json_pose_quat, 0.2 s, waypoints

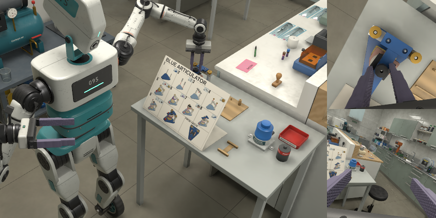R 340 -254 1247, 59 80 -7, 79 -56 23, 128. L 146 693 966, 0 1 -100, 77 64 1, 34. Base. Camera 1234 -819 2218, -50 58 -64, 73 68 5
{"right": {"position": [0.340, -0.254, 1.247], "rotation": [0.236, -0.610, -0.403, -0.640], "gripper": 0.128}, "left": {"position": [0.146, 0.693, 0.966], "rotation": [0.000, -0.425, -0.905, -0.004], "gripper": 0.034}, "base": [0.000, 0.000, 0.000]}

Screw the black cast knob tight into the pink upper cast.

{"left": {"position": [0.145, 0.693, 0.965], "rotation": [-0.003, -0.215, -0.977, -0.004]}}
